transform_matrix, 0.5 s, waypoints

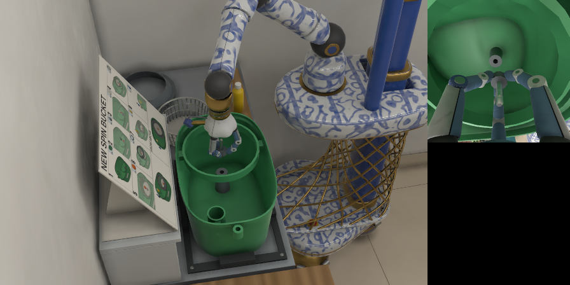R 456 305 169, 0 -1 -100, -63 -77 1, 21, tips 0 -18 145, 16 10 146, -16 9 146. Base. Camera 592 1432 1386, -7 -69 -72, -99 14 -4
matrix: 0.774 -0.633 -0.005 0.456 -0.633 -0.774 -0.005 0.305 0.000 0.007 -1.000 0.169; gripper: 0.021; thumb: 0.000 -0.018 0.145; index: 0.016 0.010 0.146; middle: -0.016 0.009 0.146
base: 0.000 0.000 0.000

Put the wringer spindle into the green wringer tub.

matrix: 0.803 -0.596 0.003 0.460 -0.596 -0.803 0.002 0.313 0.001 -0.003 -1.000 0.144; gripper: 0.006; thumb: 0.000 -0.002 0.137; index: -0.006 -0.003 0.131; middle: 0.006 -0.003 0.131
